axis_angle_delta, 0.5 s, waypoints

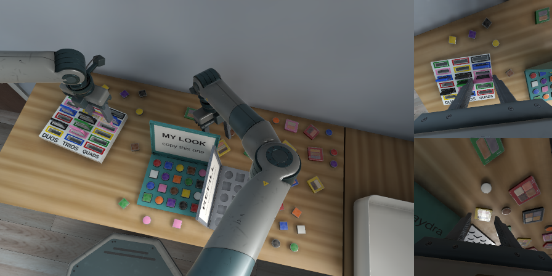R 632 -315 45, -32 -28 -91, 67 -75 0, 68. L 623 97 125, -1 -1 -100, -23 -97 1, 57. Camera 251 -254 978, 38 -2 -93, 14 -99 7

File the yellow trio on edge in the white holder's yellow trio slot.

right position: -0.7 -0.7 -1.8; gripper: 6.8
left position: 0.0 0.0 -3.5; gripper: 5.1
